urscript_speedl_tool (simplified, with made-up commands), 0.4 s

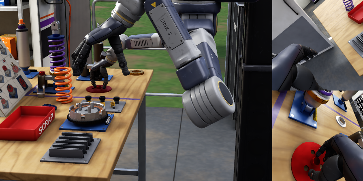R -175 583 2021, 0 100 0, -87 0 50, 21, tips 15 21 125, 15 72 125, 6 44 74, -10 40 66, -21 39 60. L -86 275 1089, 0 100 0, 99 0 -15, 96, tips 15 12 123, 21 -106 124, 4 -106 125, -13 -107 122, -28 -104 102. Base. Camera 603, 0 29 96, 100 1 0

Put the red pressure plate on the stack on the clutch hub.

right: speedl(in_tool([-0.001, 0.002, -0.002, 0.00, 0.00, 0.00]), a=5)
right: rq_move(231)
right: set_thumb([0.001, 0.025, 0.000])
right: set_index([0.000, -0.020, 0.000])
right: set_middle([0.000, 0.000, 0.000])
right: set_ring([0.000, 0.000, 0.000])
right: set_little([0.000, 0.000, 0.000])
left: speedl(in_tool([0.000, 0.000, 0.000, 0.00, 0.00, 0.00]), a=5)
left: rq_move(0)
left: set_thumb([0.000, 0.000, 0.000])
left: set_index([0.000, 0.000, 0.000])
left: set_middle([0.000, 0.000, 0.000])
left: set_ring([0.000, 0.000, 0.000])
left: set_little([0.000, 0.000, 0.000])
set_base([0.000, 0.000, 0.000])
